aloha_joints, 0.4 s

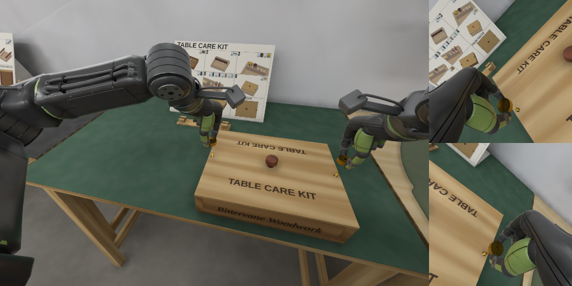R joints 102 55 -77 119 -106 90 -117, 465 -203 129, 0 0 -100, 100 -1 0, 12, tips 15 28 124, 15 65 125, 7 45 62, -10 43 56, -22 42 51. L joints 105 43 -81 116 75 -84 62, 466 112 129, 1 0 -100, -98 21 -1, 11, tips 15 -29 124, 15 -65 125, 7 -45 63, -10 -43 56, -22 -42 51. Torso joints 235. Base. Camera 105 19 416, 76 18 -63, 22 -97 0
[1.830, 0.752, -1.419, 2.027, 1.312, -1.469, 1.078, 0.12, 0.015, -0.029, 0.124, 0.015, -0.065, 0.125, 0.007, -0.045, 0.063, -0.010, -0.043, 0.056, -0.022, -0.042, 0.051, 1.776, 0.954, -1.343, 2.071, -1.858, 1.579, -2.049, 0.12, 0.015, 0.028, 0.124, 0.015, 0.065, 0.125, 0.007, 0.045, 0.062, -0.010, 0.043, 0.056, -0.022, 0.042, 0.051, 0.235, 0.000, 0.000, 0.000]

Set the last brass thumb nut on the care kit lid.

[1.813, 0.752, -1.428, 2.034, 1.292, -1.459, 1.086, 0.00, 0.016, -0.040, 0.121, 0.017, -0.054, 0.122, 0.007, -0.045, 0.063, -0.010, -0.043, 0.056, -0.021, -0.042, 0.051, 1.760, 0.965, -1.349, 2.085, -1.873, 1.566, -2.043, 0.00, 0.016, 0.039, 0.121, 0.016, 0.055, 0.122, 0.007, 0.045, 0.063, -0.011, 0.042, 0.056, -0.022, 0.042, 0.051, 0.235, 0.000, 0.000, 0.000]
